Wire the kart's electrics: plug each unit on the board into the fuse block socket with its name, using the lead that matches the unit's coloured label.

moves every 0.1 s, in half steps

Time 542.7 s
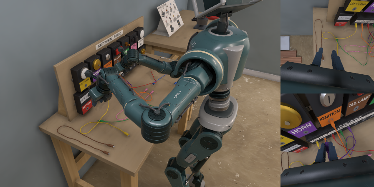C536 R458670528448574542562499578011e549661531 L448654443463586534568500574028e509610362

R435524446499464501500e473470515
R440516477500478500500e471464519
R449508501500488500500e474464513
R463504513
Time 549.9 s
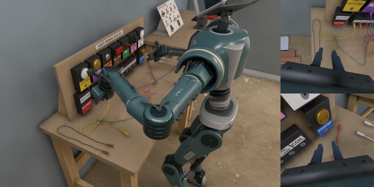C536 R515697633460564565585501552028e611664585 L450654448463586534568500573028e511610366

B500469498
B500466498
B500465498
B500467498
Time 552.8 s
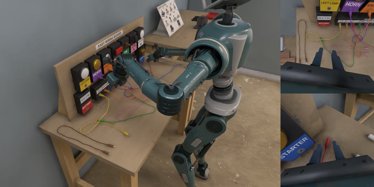C536 R516716666460564565585500552033e606666604 L462654473463586535569500573028e522610390

R485520525
R490516515
R496508507
hold
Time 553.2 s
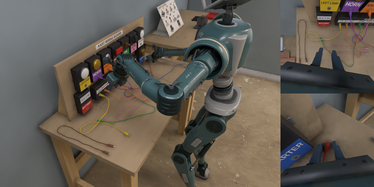C536 R513719670460564565585499552033e601665603 L462654473463586535569500573028e522610390

hold
R499502501500498500467
hold
hold
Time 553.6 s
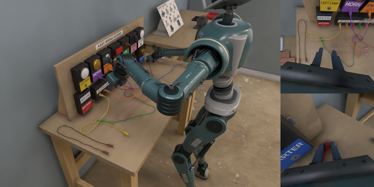C536 R514719670460564565585499553019e601665603 L462654473463586535569500573028e522610390

hold
R499502499
hold
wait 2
R504500493
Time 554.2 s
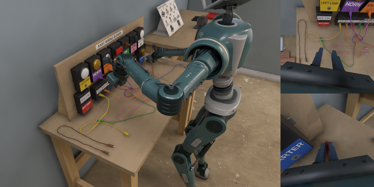C536 R513719670460564565585499553012e601665603 L462654473463586535569500573028e522610390

R509496486
R515486481
R518472475
R517458465
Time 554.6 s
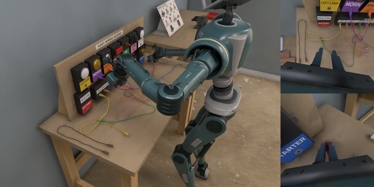C536 R516716666460565565585499553012e607667603 L462654473463586535569500573028e522610390

R511450454499498501500e538502508
R503448436499494501500e534502507
R495452416500490500500e526506498
R489456401501488501500e517510489
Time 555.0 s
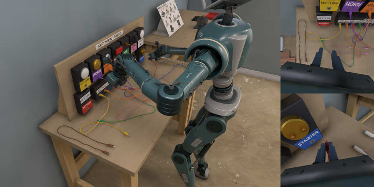C536 R516706652457565563582500557012e614668604 L462654473463586535569500573028e522610390

R485458391501486501500
R485462385500484500500
R485462385500484500500
R482460385500486500500
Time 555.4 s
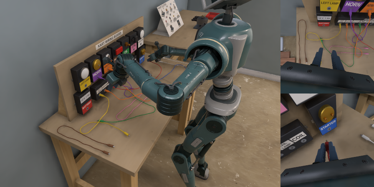C536 R513698629450564558576500565012e615671600 L462654473463586535569500573028e522610390

R481460386500486500500
R476462388500484500500e468512475
R471464390500484500500e461508473
R461466391499484501500e447508467
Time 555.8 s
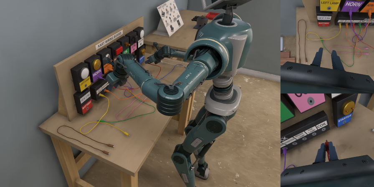C536 R508690605444564552568500573012e608674594 L462654473463586535569500573028e522610390

R452468391499484501500e439506459
R448468392500484500500e433502456
R445468392500482500500e431498453
R445470395500482500500e431494453
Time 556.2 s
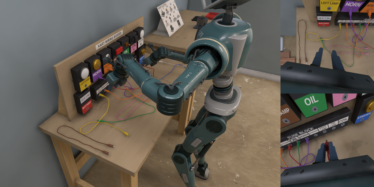C536 R497683583438564545559500581012e595674585 L462654473463586535569500573028e522610390

R445468395499484501500e431490450
R451470404499486501500e439486453
R459476418500486500500
R471482443500490500500
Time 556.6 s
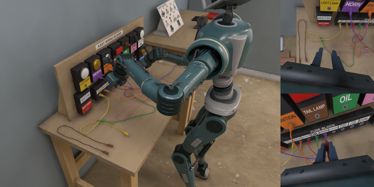C536 R486677563434564538550500587012e582672576 L462654473463586535569500573028e522610390

R481490463499494499500
R491494481
R497498494500498500500
hold
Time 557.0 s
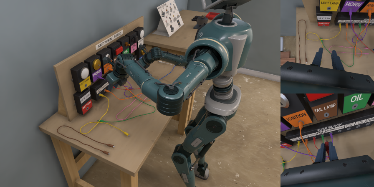C536 R483676558433565536548500588012e579671573 L462654473463586535569500573028e522610390

hold
hold
B500502500
B500506500
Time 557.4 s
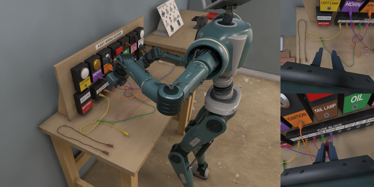C536 R483676558433564536547500588012e579671573 L462654473463586535569500573028e522610390

B500511500
B500517500
B500523500
B500528500
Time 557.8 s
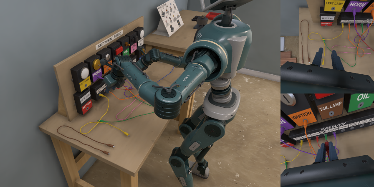C536 R480676552432564536547500588012e576671567 L459654467463586535569500573028e519610384

B500531500
B500533500
B500536500
B500537500
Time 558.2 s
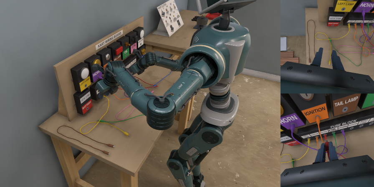C536 R474676540433564536547500588012e569671555 L453654455463586535569500573028e513610372

B500538500
B500537500
B500536500
B500533500
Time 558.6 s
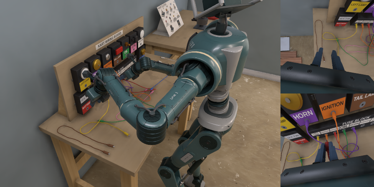C536 R466676526433564536547500588012e562671541 L445654441463586535569500573028e505610359

B500530500
B500525500
B500521500
B500516500
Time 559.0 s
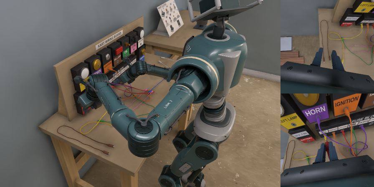C536 R461676517433564536547500588012e557671532 L440654432463586535569500573028e500610349

B500510500
B500504500
B500501500
B500501500
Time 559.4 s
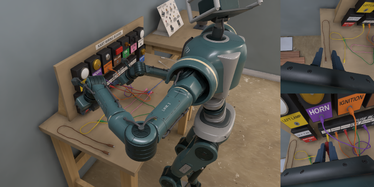C536 R459676514433564536547500588012e555671529 L438654429463586535569500573028e499610346

B500502500
B500504500
B500505500
B500505500
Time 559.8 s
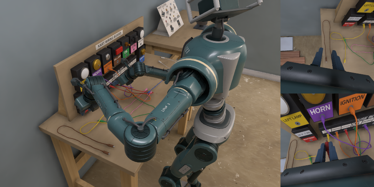C536 R459676513433564536547500588012e555671528 L438654428463586535569500573028e498610345

B500506500
B500507500
B500508500
B500508500
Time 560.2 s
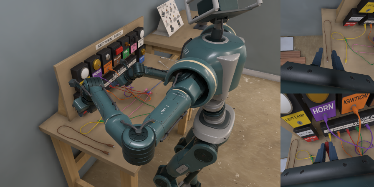C536 R458676511433564536547500588012e553671526 L437654426463586535569500573028e497610343

B500509500
B500509500
B500510500
B499510500
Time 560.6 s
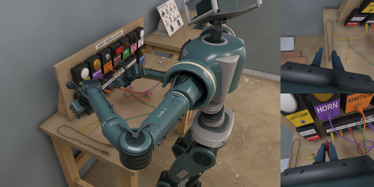C536 R456676507433564536547500588012e552671522 L435654422463586535569500573028e495610339

B499511500
B500511500
B501511500
B500511500
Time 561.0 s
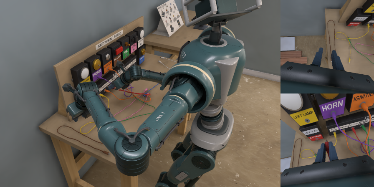C536 R454676503433564536547500588012e549671518 L433654418463586535569500573028e493610335

B500511500
B500511500
B500511500
B500511500
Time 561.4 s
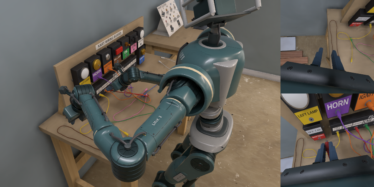C536 R451676499433564536547500588012e547671514 L430654414463586535569500573028e491610331

R500500500 B500511500
B500510500
B500509500
B500509500
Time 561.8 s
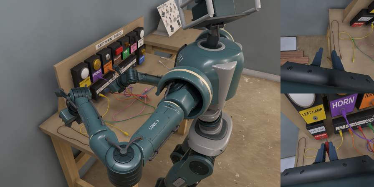C536 R449676495433564536547500588012e545671510 L428654410463586535569500573028e488610328

B500508500
B500508500
B500507500
B500506500
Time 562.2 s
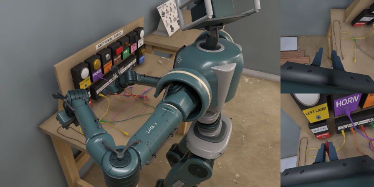C536 R448676493433564536547500588012e544671507 L427654408463586535569500573028e487610325

B500505500
B500504500
B500503500
B500502500
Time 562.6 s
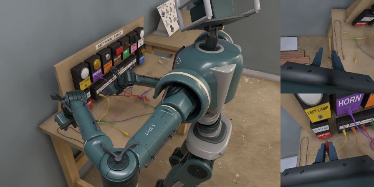C536 R447676491433564536547500588012e543671506 L426654406463586535569500573028e486610323

hold
hold
hold
hold
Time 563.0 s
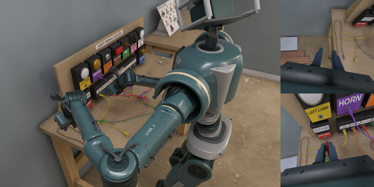C536 R447676491433564536547500588012e543671506 L426654406463586535569500573028e486610323

hold
hold
hold
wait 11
R490504498
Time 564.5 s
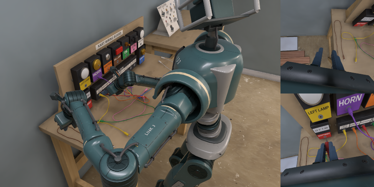C536 R447676491433564536547500588012e543671506 L426654406463586535569500573028e486610323

R480510497
R468524495
R459544495
R461570493
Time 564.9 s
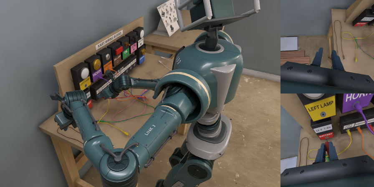C536 R440683490433564536548500588012e540670503 L426654406463586535569500573028e486610323

R466590493
R477602496
R484602501
R481588507e496498493
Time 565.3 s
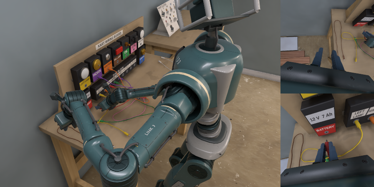C536 R435703490433564536548500588012e541671499 L426654406463586535569500573028e486610323

R471568513
R463542516
R463524516500498500500
R473510515
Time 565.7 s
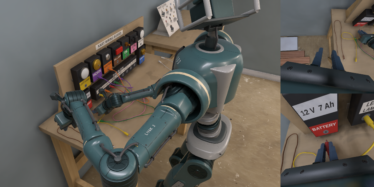C536 R428712494432564536547500588012e536667498 L426654406463586535569500573028e486610323

R481502509
hold
hold
R500500500
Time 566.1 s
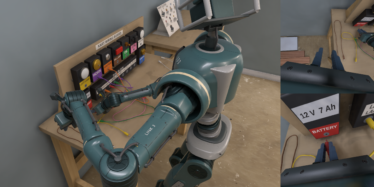C536 R426712495432564536547500588012e534666497 L426654406463586535569500573028e486610323

hold
hold
R497498503500500497500
R494498505497500494500
R488500508496502493500
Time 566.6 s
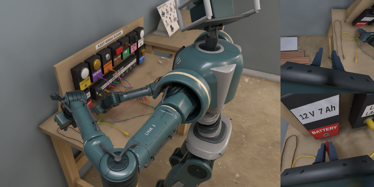C536 R426711496434566536547500588012e533665497 L426654406463586535569500573028e486610323

R486500508496502493500
R483498508
R484500509
R484500509
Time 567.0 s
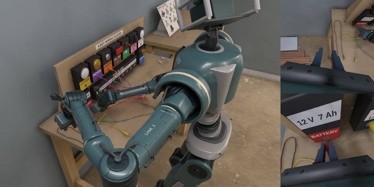C536 R423712498436568535548500588012e529662496 L426654406463586535569500573028e486610323

R483500508
R480500508
R480500508500498500500
R479500509500498500500
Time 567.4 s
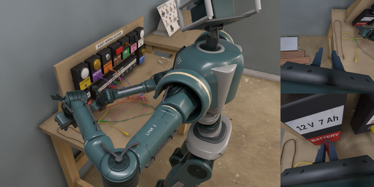C536 R421711499437569535549500587012e526659495 L426654406463586535569500573028e486610323

R476500509
hold
hold
hold
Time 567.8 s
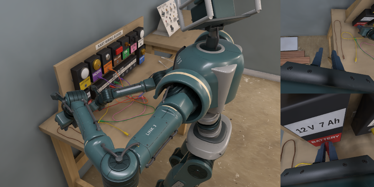C536 R420711500438570535549499587012e525657494 L426654406463586535569500573028e486610323

R493500501
R500500497
R502500496
R502500496
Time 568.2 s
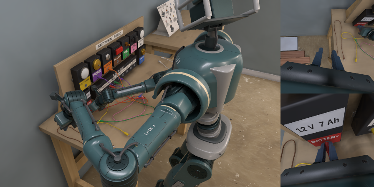C536 R420711500437569535548500588012e526659495 L426654406463586535569500573028e486610323

hold
hold
R502500496500500500516
hold
hold
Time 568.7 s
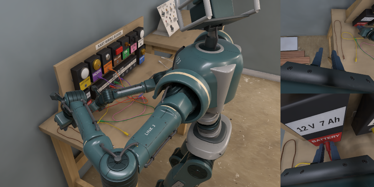C536 R420711499436569535548500588024e526659495 L426654406463586535569500573028e486610323

hold
R501500501
R506494497
R511486495
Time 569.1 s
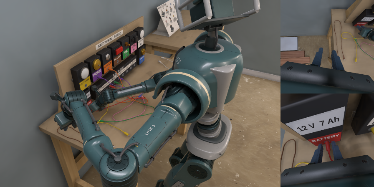C536 R420711499436569535548500588028e527659495 L426654406463586535569500573028e486610323

R521472494500498500500
R530456494499496499500
R538434497497490497500e531522545
R542416501499486496500e528514553
